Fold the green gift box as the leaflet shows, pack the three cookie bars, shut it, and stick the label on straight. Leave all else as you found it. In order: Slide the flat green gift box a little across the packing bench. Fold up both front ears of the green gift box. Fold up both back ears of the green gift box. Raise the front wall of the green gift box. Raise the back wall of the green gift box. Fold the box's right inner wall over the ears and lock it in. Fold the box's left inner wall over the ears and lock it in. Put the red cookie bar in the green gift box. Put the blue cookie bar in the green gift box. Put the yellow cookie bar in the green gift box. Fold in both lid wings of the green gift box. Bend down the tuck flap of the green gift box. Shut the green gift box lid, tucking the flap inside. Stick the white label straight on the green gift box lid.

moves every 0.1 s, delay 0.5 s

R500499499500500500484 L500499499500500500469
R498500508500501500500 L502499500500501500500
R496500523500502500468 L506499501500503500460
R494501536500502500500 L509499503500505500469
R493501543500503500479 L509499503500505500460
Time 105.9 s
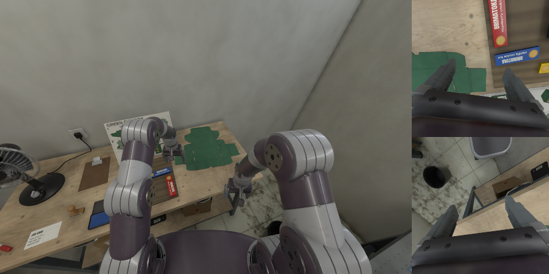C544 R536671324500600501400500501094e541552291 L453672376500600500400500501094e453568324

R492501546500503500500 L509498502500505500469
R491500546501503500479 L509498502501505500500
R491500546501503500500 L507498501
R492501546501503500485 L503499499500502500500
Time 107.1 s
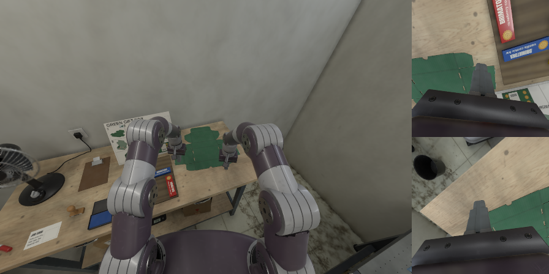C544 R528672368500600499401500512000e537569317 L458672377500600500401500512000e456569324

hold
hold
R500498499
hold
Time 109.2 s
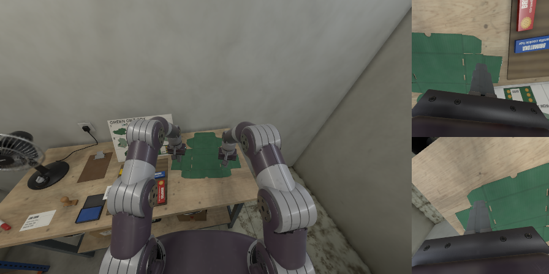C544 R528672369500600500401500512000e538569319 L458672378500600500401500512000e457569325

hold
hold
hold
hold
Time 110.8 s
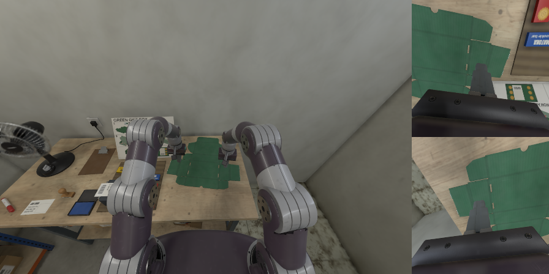C544 R528674370500600500401500512000e537570318 L458674378500600500401500512000e456570325

R501527498 L500528497
R501519499 L500520498
R500512499 L500513500
R500509499 L500509499
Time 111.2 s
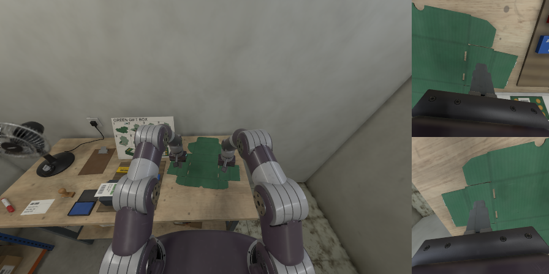C544 R529694370500600500401500512000e536583325 L458695376500600499401500512000e457583331

L500505499
R500505499
R500505499499500500500
hold
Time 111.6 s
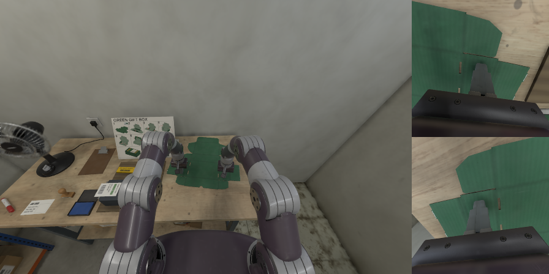C544 R529703370500600500401500512000e536590328 L458704376500600500401500512000e457591334

hold
R502503496 L502503494
R504502493499499500500 L504502489500499500500
R508502486499497500500 L507502480499497500500
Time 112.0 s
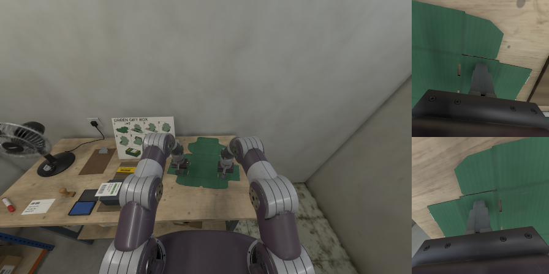C544 R529703371500600501401500512000e536591329 L458704377500600500401500512000e457591336

R512502479499496500500 L509502473499497500500
R514501475499496500500 L510502471499497500500
R514501475499496500500 L510502472499497500500
R513501477499496500500 L509502474500497500500
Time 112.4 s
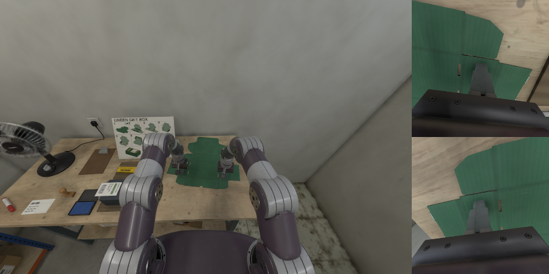C544 R529703370500600501401500511000e536590328 L459704376500600501401500512000e457590334

R512501480499497500500 L509502474500497500500
R508501487499498499500 L509502473499497500500
L508502475499497500500
L505502484
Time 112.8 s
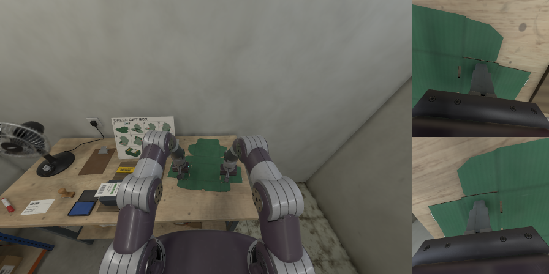C544 R534703362500600501400500505000e539586326 L462704366500600500400500507000e460585332

L503502492
hold
R499501499 L501502498
R500499498 L499501497
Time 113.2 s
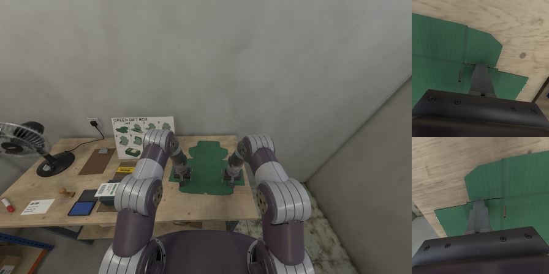C544 R537703357500600501400500502000e541584324 L465704357500600501400500503000e463582329

R505490492 L493492493
R511482484 L484483488
R516485475500501500500 L474485484500501500500
R519496470 L469496481
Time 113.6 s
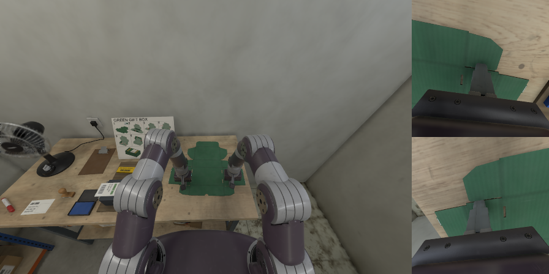C544 R538703357501600500400501502000e541584324 L466704355500600500400500502000e463582328

R513507480 L478507487
R505514493 L491514495
R501514499 L498514500
R501510500 L500510501
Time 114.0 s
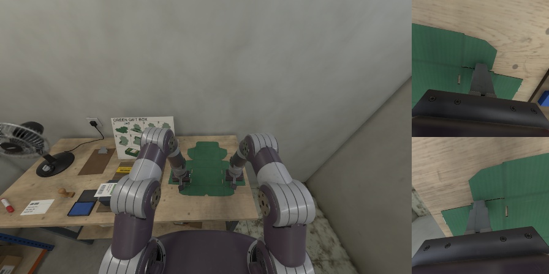C544 R540699352500600500400500502000e543578320 L461700351500600500400500502000e458576325

R500505498 L500505499
R500501498
hold
hold
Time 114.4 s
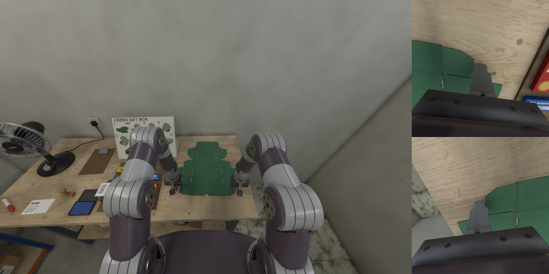C544 R545702346500600500400500503000e546581321 L454704347500600499400500503000e454580328

R495501498 L505501497
R491500498 L510500497
R492500498 L509500497
R495500499500500501500
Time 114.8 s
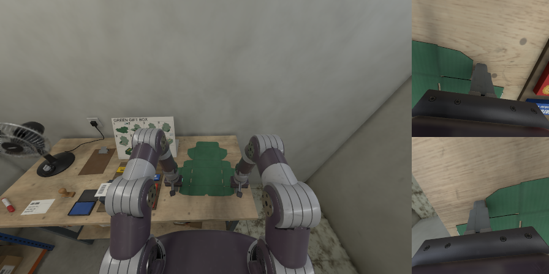C544 R545704346500600500400500503000e546582321 L454705348500600500400500503000e454580328

hold
hold
L504494499
L505488499
